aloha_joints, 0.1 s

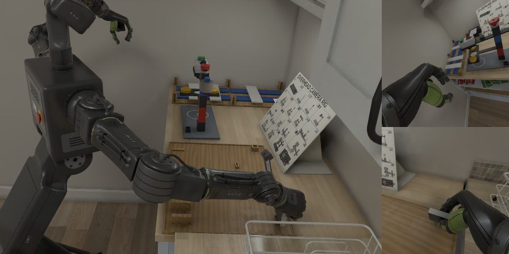R joints 81 88 -99 82 112 -27 23, 494 -541 960, 29 48 -83, 85 -53 -1, 15, tips 15 26 124, 24 56 126, 6 56 125, -9 41 64, -22 39 59. L joints 129 86 -81 122 87 -94 39, 370 377 1249, 17 3 -99, -98 -8 -17, 31, tips 15 -24 124, 23 -70 125, 6 -69 125, -10 -40 66, -21 -39 59. Torso joints 450. Base. Camera -238 -1120 1667, 49 74 -46, 85 -53 5
[2.251, 1.501, -1.406, 2.131, 1.522, -1.647, 0.674, 0.32, 0.015, -0.024, 0.124, 0.023, -0.070, 0.125, 0.006, -0.069, 0.125, -0.010, -0.040, 0.066, -0.021, -0.039, 0.059, 1.416, 1.544, -1.719, 1.430, 1.956, -0.467, 0.397, 0.15, 0.015, 0.026, 0.124, 0.024, 0.056, 0.126, 0.006, 0.056, 0.125, -0.009, 0.041, 0.064, -0.022, 0.039, 0.059, 0.450, 0.000, 0.000, 0.000]

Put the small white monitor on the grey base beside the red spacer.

[2.251, 1.500, -1.407, 2.130, 1.521, -1.646, 0.674, 0.32, 0.015, -0.024, 0.124, 0.023, -0.071, 0.125, 0.006, -0.070, 0.125, -0.010, -0.040, 0.065, -0.021, -0.039, 0.059, 1.411, 1.540, -1.725, 1.430, 1.972, -0.462, 0.389, 0.00, 0.016, 0.038, 0.122, 0.022, 0.052, 0.124, 0.006, 0.051, 0.123, -0.010, 0.041, 0.065, -0.021, 0.039, 0.058, 0.450, 0.000, 0.000, 0.000]
